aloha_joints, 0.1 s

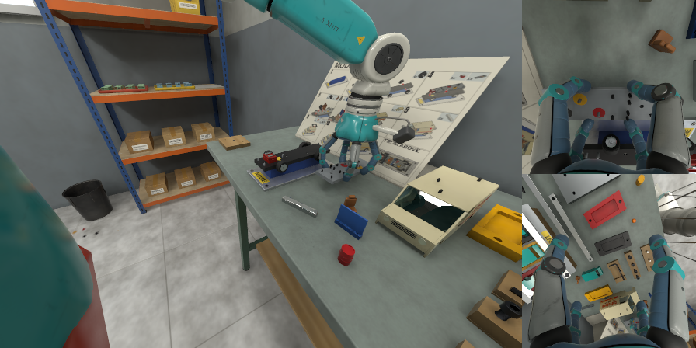R joints 77 76 -53 126 106 -98 -21, 354 -276 253, 0 0 -100, 0 100 0, 126, tips 0 -73 123, 72 0 123, 0 72 123, -72 0 123. L joints 92 32 -106 69 -72 62 -105, 543 148 46, 0 0 -100, -90 -43 0, 68, tips 0 40 122, 40 0 122, 0 -41 122, -40 0 122. Torso joints 486. Base. Head 42 32. Camera 144 59 251, 63 56 -53, 66 -75 0
[1.598, 0.561, -1.843, 1.208, -1.264, 1.090, -1.831, 0.54, 0.000, 0.040, 0.122, 0.040, 0.000, 0.122, 0.000, -0.041, 0.122, -0.040, 0.000, 0.122, 1.339, 1.331, -0.928, 2.199, 1.844, -1.716, -0.374, 1.00, 0.000, -0.073, 0.123, 0.072, 0.000, 0.123, 0.000, 0.072, 0.123, -0.072, 0.000, 0.123, 0.486, 0.000, 0.000, 0.000, 0.725, 0.557]

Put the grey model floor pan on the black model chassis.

[1.642, 0.689, -1.831, 1.317, -1.254, 1.124, -1.849, 0.42, 0.000, 0.006, 0.108, -0.007, 0.000, 0.097, 0.000, 0.007, 0.098, 0.007, 0.000, 0.098, 1.339, 1.330, -0.928, 2.199, 1.843, -1.716, -0.373, 1.00, 0.000, -0.073, 0.123, 0.072, 0.000, 0.123, 0.000, 0.072, 0.123, -0.072, 0.000, 0.123, 0.486, 0.000, 0.000, 0.000, 0.724, 0.557]
